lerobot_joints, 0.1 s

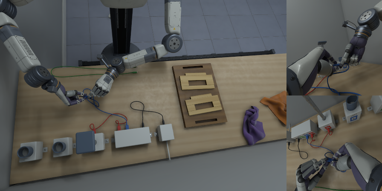R joints 71 63 -87 89 107 -47 62, 569 -252 110, -19 82 -53, 74 -24 -63, 0, tips 15 40 124, 16 56 125, 7 44 68, -10 40 59, -21 40 54. L joints 52 5 -92 80 -57 -44 137, 568 -221 114, 51 -72 -47, -63 7 -78, 0, tips 14 -37 124, 16 -58 127, 6 -45 63, -10 -42 56, -22 -42 51. Torso joints 707. Base. Camera 826 -81 907, -27 16 -95, 14 98 13
{"right_j1.pos": 70.7, "right_j2.pos": 62.9, "right_j3.pos": -86.6, "right_j4.pos": 89.2, "right_j5.pos": 107.4, "right_j6.pos": -47.5, "right_j7.pos": 61.5, "right_grip.pos": 0, "right_thumb_x.pos": 14.9, "right_thumb_y.pos": 39.6, "right_thumb_z.pos": 124.3, "right_index_x.pos": 16.1, "right_index_y.pos": 55.6, "right_index_z.pos": 125.5, "right_middle_x.pos": 6.7, "right_middle_y.pos": 44.2, "right_middle_z.pos": 67.6, "right_ring_x.pos": -9.7, "right_ring_y.pos": 40.3, "right_ring_z.pos": 59.3, "right_little_x.pos": -21.4, "right_little_y.pos": 40.0, "right_little_z.pos": 54.1, "left_j1.pos": 51.6, "left_j2.pos": 5.5, "left_j3.pos": -92.2, "left_j4.pos": 79.8, "left_j5.pos": -56.9, "left_j6.pos": -44.1, "left_j7.pos": 136.7, "left_grip.pos": 0, "left_thumb_x.pos": 14.0, "left_thumb_y.pos": -36.6, "left_thumb_z.pos": 124.4, "left_index_x.pos": 16.1, "left_index_y.pos": -57.9, "left_index_z.pos": 126.5, "left_middle_x.pos": 6.4, "left_middle_y.pos": -45.2, "left_middle_z.pos": 62.6, "left_ring_x.pos": -10.1, "left_ring_y.pos": -42.5, "left_ring_z.pos": 55.8, "left_little_x.pos": -21.9, "left_little_y.pos": -41.7, "left_little_z.pos": 50.9, "t1.pos": 706.6, "forward.pos": 0.0, "left.pos": 0.0, "turn_left.pos": 0.0}

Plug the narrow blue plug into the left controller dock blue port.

{"right_j1.pos": 71.0, "right_j2.pos": 63.5, "right_j3.pos": -87.3, "right_j4.pos": 90.5, "right_j5.pos": 104.8, "right_j6.pos": -45.6, "right_j7.pos": 64.8, "right_grip.pos": 0, "right_thumb_x.pos": 16.0, "right_thumb_y.pos": 46.0, "right_thumb_z.pos": 122.1, "right_index_x.pos": 17.1, "right_index_y.pos": 49.8, "right_index_z.pos": 123.3, "right_middle_x.pos": 6.7, "right_middle_y.pos": 44.2, "right_middle_z.pos": 65.1, "right_ring_x.pos": -9.8, "right_ring_y.pos": 41.3, "right_ring_z.pos": 58.8, "right_little_x.pos": -21.2, "right_little_y.pos": 40.6, "right_little_z.pos": 53.5, "left_j1.pos": 51.5, "left_j2.pos": 9.6, "left_j3.pos": -91.4, "left_j4.pos": 86.3, "left_j5.pos": -53.3, "left_j6.pos": -45.4, "left_j7.pos": 133.1, "left_grip.pos": 14, "left_thumb_x.pos": 15.0, "left_thumb_y.pos": -26.7, "left_thumb_z.pos": 124.4, "left_index_x.pos": 15.1, "left_index_y.pos": -68.0, "left_index_z.pos": 125.5, "left_middle_x.pos": 6.4, "left_middle_y.pos": -43.7, "left_middle_z.pos": 65.6, "left_ring_x.pos": -10.1, "left_ring_y.pos": -40.5, "left_ring_z.pos": 58.4, "left_little_x.pos": -21.4, "left_little_y.pos": -39.7, "left_little_z.pos": 52.9, "t1.pos": 706.6, "forward.pos": 0.0, "left.pos": 0.0, "turn_left.pos": 0.0}
